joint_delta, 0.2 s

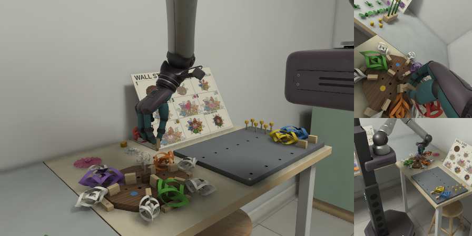R joints -39 71 -47 94 -83 -75 37, 508 157 107, 0 0 -100, 1 100 0, 7, tips 15 34 124, 24 57 125, 7 56 126, -10 42 56, -22 42 51. Torso joints 836. Base. Camera -92 581 339, 74 -62 -24, -65 -76 -3

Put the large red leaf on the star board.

R480541522430531536551493t502515495i499493498m499493496r500500500l500500500 B500500500
